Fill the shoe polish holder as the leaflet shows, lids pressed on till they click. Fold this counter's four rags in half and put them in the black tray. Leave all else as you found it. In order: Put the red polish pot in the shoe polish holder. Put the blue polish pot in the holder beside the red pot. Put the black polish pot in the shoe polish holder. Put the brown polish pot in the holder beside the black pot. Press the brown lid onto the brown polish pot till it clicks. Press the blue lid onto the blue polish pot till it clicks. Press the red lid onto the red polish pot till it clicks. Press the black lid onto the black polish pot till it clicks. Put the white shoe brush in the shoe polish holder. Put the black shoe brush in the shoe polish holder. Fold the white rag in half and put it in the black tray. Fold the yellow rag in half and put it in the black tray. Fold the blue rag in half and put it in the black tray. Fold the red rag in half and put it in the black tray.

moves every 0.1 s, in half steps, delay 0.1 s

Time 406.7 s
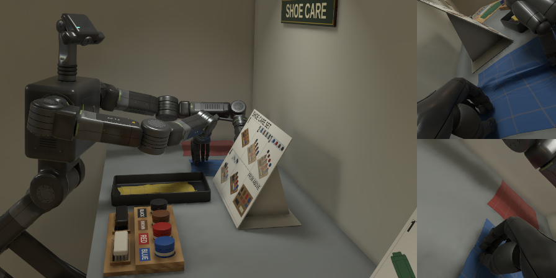C515 R493652712499600503483497598000t516542624i521557625m504556626r488552622l472554609e460602621 L539652723503599483483517597014t515466623i521438626m504438626r487438622l472435609e460605753

Rt499500500 L493498522t500504502
Ri500499500 L496498522t500505502
Rl500499500 L496498522t500506502
L495498521t500507502
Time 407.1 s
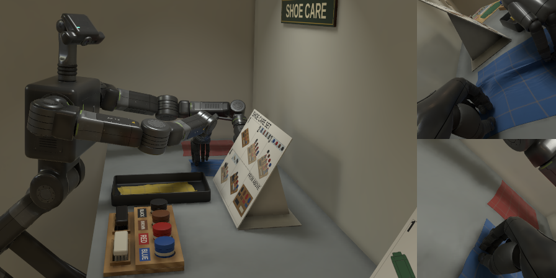C515 R493652712499600503483497598000t515541624i521557626m504556625r488551622l472553609e460602621 L538652727503599483483517597012t515465624i521438626m504438626r487438622l472435609e460604754

L493498522t500508502
L494500523
L494500523t500508501
L495500521t500509501
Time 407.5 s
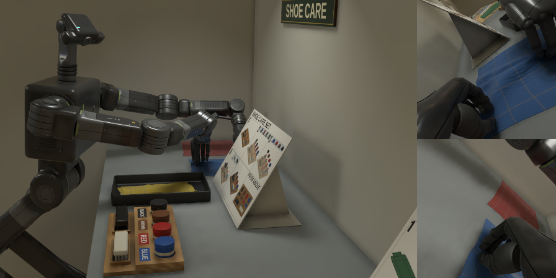C515 R493652712499600503483497598001t515541624i521557625m504556625r488551622l472552609e460602621 L538651732503598483483517597014t515466625i521438626m504438626r487438622l472435609e460603754

L494500519
L495500516t499509501
L496500513
L496500509t499511501i500497500m500498500r500497500l500498500
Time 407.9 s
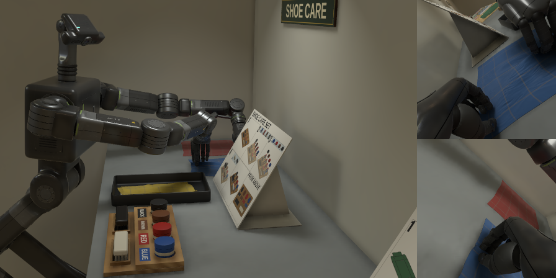C515 R493652712499600503483497598001t515540624i521557625m504556625r488551622l472552609e460602621 L538651736503598483483517597015t516468624i521438626m504438626r487438622l472435609e461602754

L496494502t499517501i500492500m500492500r500492500l500492500
L496488497503500501500t498525500i500487500m500487500r500490500l500488500
L497476490504500500500t499525499i500488500m500488500r500489500l500488500
L498468483507500501500t499519498i500493500r500492500
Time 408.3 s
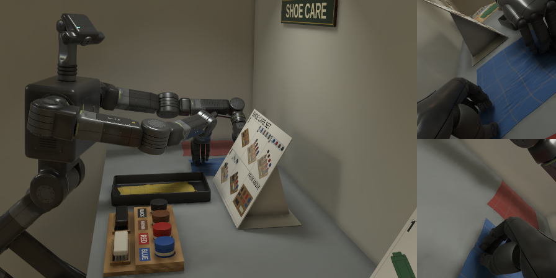C515 R493652712499600503483497598001t515540624i521557625m504555625r488551622l472552609e460602621 L537651737503599484483517597034t516479625i521430626m504430626r487431622l472428609e461601754

L500470469507500501500t500501500e497488508
L502476461507500501500t500491501
L503482453507500501500t500488501
L504486451510500502500
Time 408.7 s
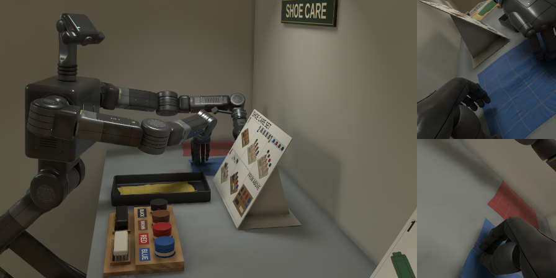C515 R493652712499600503483497598001t515540624i521557625m504555625r488551622l472552609e460601621 L538646732502599489483511598051t515489624i521423626m504423626r487423622l472421609e460600756

L503490449510500502500
L503490449509500500500
L502490452507500501500
L501488454507500501500
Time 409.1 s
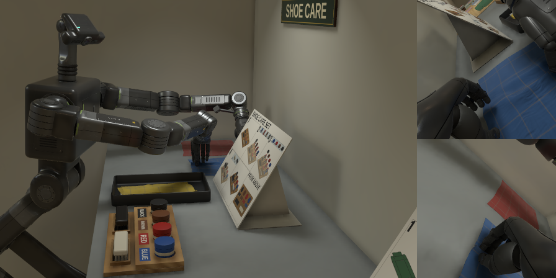C515 R493652712499600503483497598001t515540624i521557625m504555625r488551622l472552609e460601621 L539645724501600494483506598046t515484624i521423626m504423626r487423622l472421609e461600754

L502490465
L501494477503500501500
L498496488
hold
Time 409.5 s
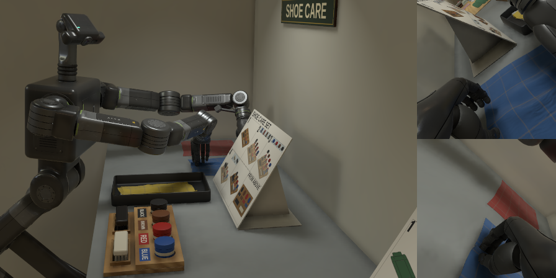C515 R493652712499600503483497598001t515540624i521557625m504555625r488551622l472552609e460601621 L540643717500600498483502598046t515484624i521423626m504423626r487423622l472421609e463599751

hold
L497498499
hold
L497500499502500499500t500501500i500498500m500498500r500498500l500498500
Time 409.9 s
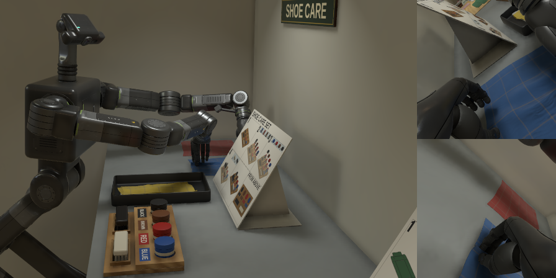C515 R493652712499600503483497598001t515540624i521557625m504555625r488551622l472552609e460601621 L540643716500600498483502598046t515484624i521423626m504423626r487423622l472421609e463599751

L496502502
L497508506
L497512511t500501500
L497516515500498500500
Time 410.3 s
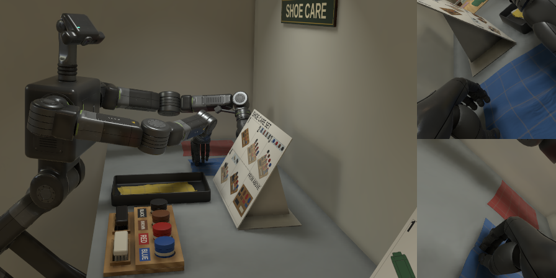C515 R493652712499600503483497598001t515540624i521557625m504555625r488551622l472552609e460601621 L540645717501600499483501598049t515485624i521422626m504421626r487421622l472419609e463599751

L497518515
L497520515500498500500
L497518511
L497514506
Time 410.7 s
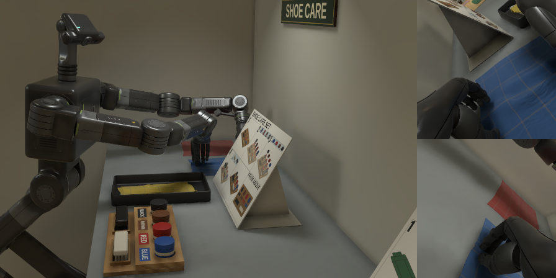C515 R493652712499600503483497598001t515540624i521557625m504555625r488551622l472552609e460601621 L540649721500600498482502598049t515485624i521422626m504421626r487421622l472419609e462601752

L498512501
L499508498
L498506496
L496502497
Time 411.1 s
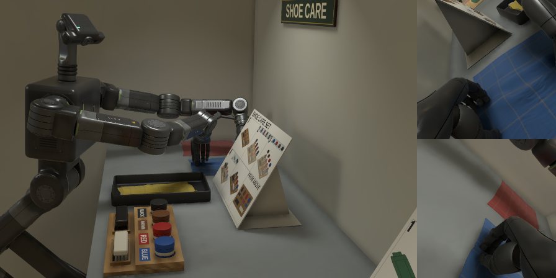C515 R493652712499600503483497598001t515540624i521557625m504555625r488551622l472552609e460601621 L540652721500600498481502598049t515485624i521422626m504421626r487421622l472419609e462602751

L496502497
Lt501497500i500502500m500501500r500505500l500505500
L498500496t501491499i500505499m500503499r500507500l500507500
L497500495t502482498i500509499m500505499
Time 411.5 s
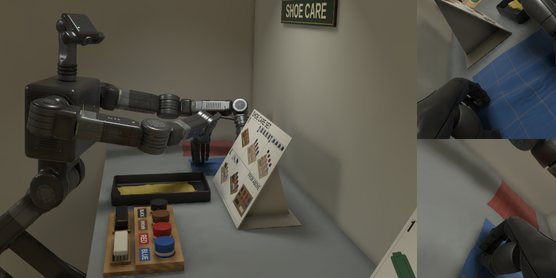C515 R493652712499600503483497598001t515540624i521557625m504555625r488551622l472552609e460601621 L540652721500600499481501598048t514485624i521423626m504421626r487423622l472422609e462602751

L498500492t503471493i500514497m500508498
L497500490t503468490i499516496m500510498r500503500l500503500
L498498492t501481494i500511498m500509499r500505500l500506500
L499496494t500497500i500505500m500506500r500507500l500507500
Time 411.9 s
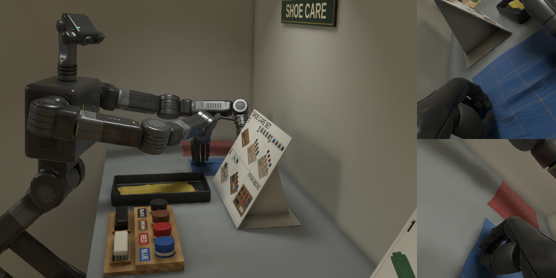C515 R493652712499600503483497598001t515540624i521557625m504555625r488551622l472552609e460601621 L540653720500600499481501598005t517454617i520439622m504431623r487429622l472427609e462603751

L499496494t499507504i500500501r500507500l500507500
L499496494t499508504i500499501
L497496495t499511504i500495502m500499501r500499500l500499500
L497496495t498515504i500492502m500497501r500495500l501495500
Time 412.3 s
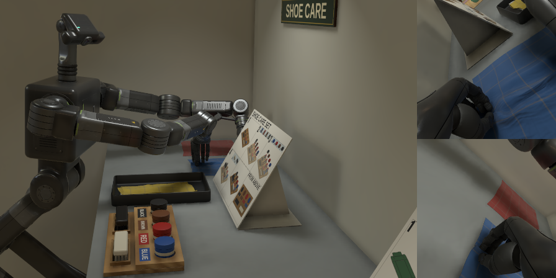C515 R493652712499600503483497598001t515540624i521557625m504555625r488551622l472552609e460601621 L540652719500600498481502598006t517459620i521440623m504435624r487436622l472435609e462603750

Lt499515504i500492502m500496502l501494500
Lt499514503m500497501r500497500
Lt499513502
Lt499511501
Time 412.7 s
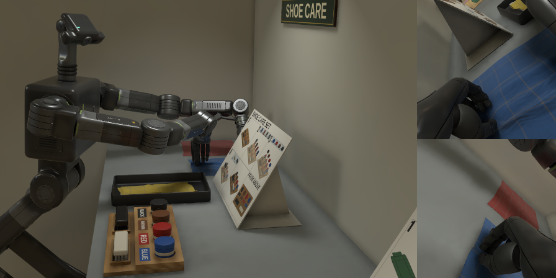C515 R493652712499600503483497598001t515540624i521557625m504555625r488551622l472552609e460601621 L540652719500600498481502598025t516472624i521431626m504431625r487431622l473429609e463603750

Lt499509501
hold
Lt500504501
Lt500501501i500501500m500501500r500501500l500501500
L497496499t501495499i500504499r500505500l500506500
L496492502t501487497i500508498m500504499r500507500l500507500
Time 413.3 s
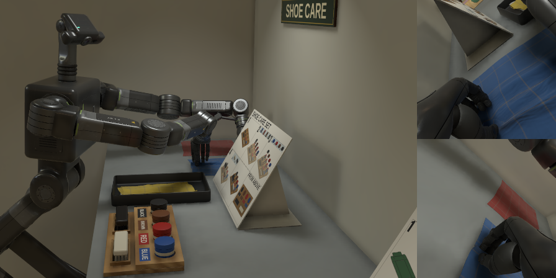C515 R493652712499600503483497598001t515540624i521557625m504555625r488551622l472552609e460601621 L540652719500600499481502598032t515478625i521431626m504431625r487431622l473429609e463603750

L496480502t500497500i501500500m500501500r500501500l500501500
L496468502i500499500m500501500r500501500l500501500
L495468512495500498500t500503501i500498501r500501500l500501500
L494480523487500497500t501490497i500506499m500503499r500504500l500505500
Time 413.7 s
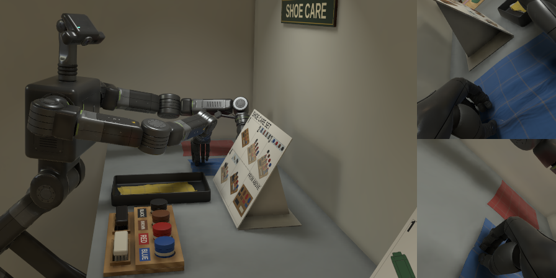C515 R493652712499600503483497598001t515540624i521557625m504555625r488551622l472552609e460601621 L540649719500600499481501598024t515472624i521434625m504433625r487435622l473433610e462601751

L492490536482500496500t500496500i500502500m500503500r500500499l500500499
L491496539480502497500t500491498i500503499m500502499r500502500l500502500
L491502539485502497500t499504502i500499501m500500501r500498500l500498500
L491506534487502497500t500498499i500501500m500501500
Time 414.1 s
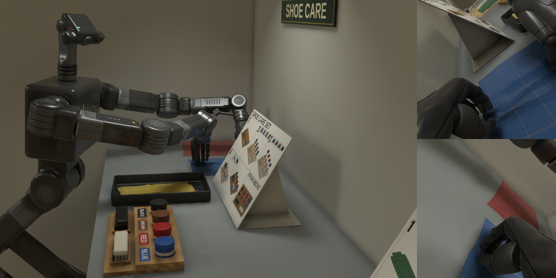C515 R493652712499600503483497598001t515540624i521557625m504555625r488551622l472552609e460601621 L539647725502599488482512598015t515467624i521438625m504436625r487437621l473436609e461602754

L492514529t500504501i500499501
L493518526m500501500
L494518514
L495512507
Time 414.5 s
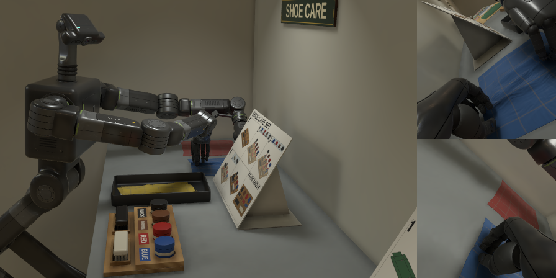C515 R493652712499600503483497598001t515540624i521557625m504555625r488551622l472552609e460601621 L538650731503598483483518597017t515468624i521437626m504437625r487436622l473434609e461602754

L496506500
L496500502
L496500505
L496500509
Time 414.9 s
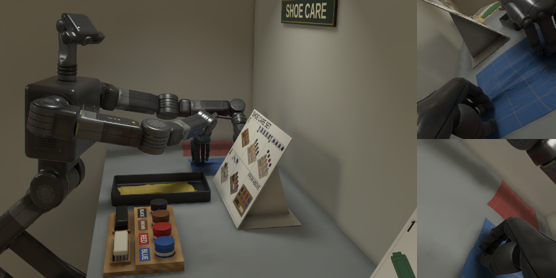C515 R493652712499600503483497598001t515540624i521557625m504555625r488551622l472552609e460601621 L538651733503598483483517597017t515469624i521437626m504437625r487436622l473434609e461603753

L495500512t500503501
L494498514
L493498517t499506501
L494498519t499507501
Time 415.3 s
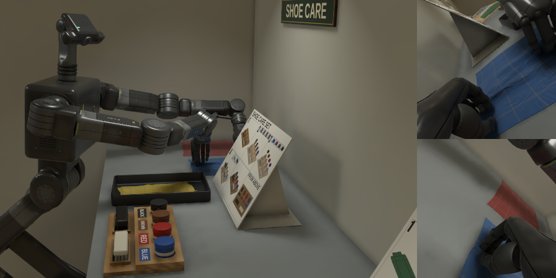C515 R493652712499600503483497598001t515540624i521557625m504555625r488551622l472552609e460601621 L538652735503598483483517597014t516466623i521437626m504437625r487436622l473434609e461602753

L494498519t499508502
L494498519
L494498519t499507502
L493500517t499508501
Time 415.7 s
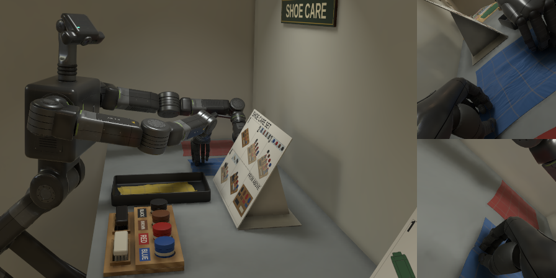C515 R493652712499600503483497598001t515540624i521557625m504555625r488551622l472552609e460601621 L538652739503598483483518597016t515467624i521437626m504437625r487436622l473434609e462600752

L494500514
L493500513t499510501i500499500m500499500r500499500l500499500e515482477
R497494499 L495494507t499517501i500493500m500493500r500494500l500493500e506488490
R497492499 L494488501503500501500t499524501i500488500m500488500r500490500l500489500e494502514
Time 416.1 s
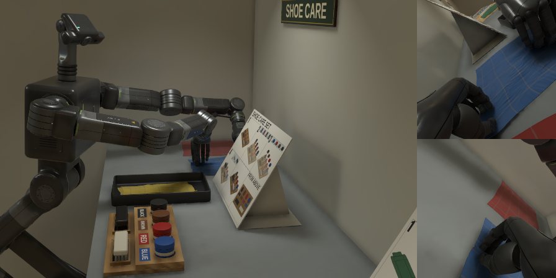C515 R493652712499600503483497598001t515540624i521557625m504555625r488551622l472552609e460601621 L537652742503598483483518597016t516468624i521437626m504437625r487436622l473434609e465597748

R497486499t500501500 L495480494505500502500t498528499i500486499m500486500r500486500l500487500
R496482497 L495472487507500501500t498523498l500491500
R496478497 L498470474507500501500t500505499i500496500
R497476495 L500472464507500501500t501492501
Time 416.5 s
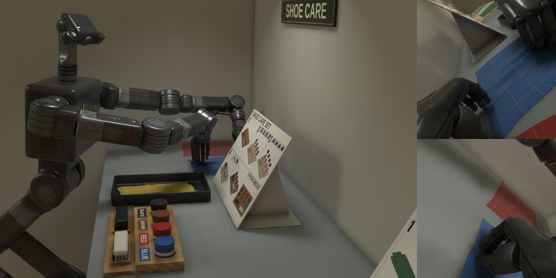C515 R493650712499600503483497598001t515540624i521557625m504555625r488551622l472552609e460601621 L537649742502599486483515597058t514495624i521422625m504422625r487422622l472421610e462598753

R496476497r500499500 L500480457507498501500t501488501
R496476497 L499486455509498500500
R496476500e504478503 L501490454509498500500
R497476499e504474503 L500488453508500503500
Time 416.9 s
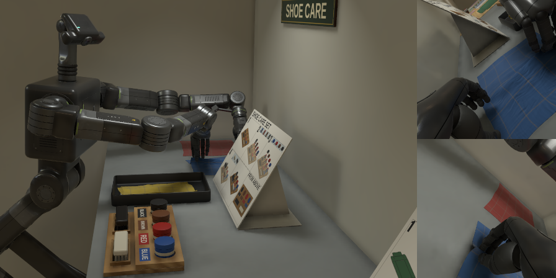C515 R493646712499600503483497598001t515540625i521557625m504555625r488550622l472552609e461599620 L538645735502600491482509598051t515487624i521422625m504421625r487420622l472419610e460599756

R499476498e504474503 L500488453508500503500
R496478497e504480503 L501488454507498501500
R496482497 L502492465506498499500
R496488497 L500494478
